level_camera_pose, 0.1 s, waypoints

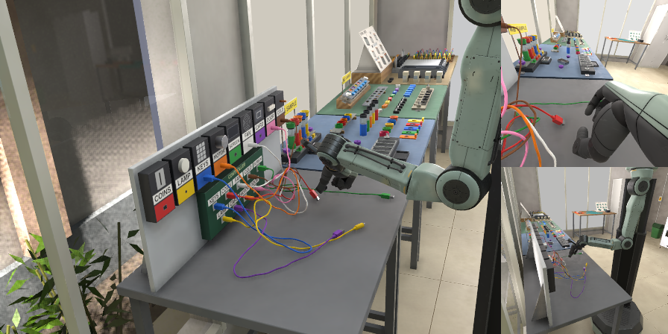R 200 631 1374, -30 88 35, 76 0 65, 16, tips 22 32 129, 23 81 130, 8 53 89, -14 49 80. Base. Camera 1550, -3 36 93, 100 8 0
R550658594470588535576500565016t500500500i500500500m500500500r500500500 B500500500

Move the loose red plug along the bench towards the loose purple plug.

R548665599470588536576500565017
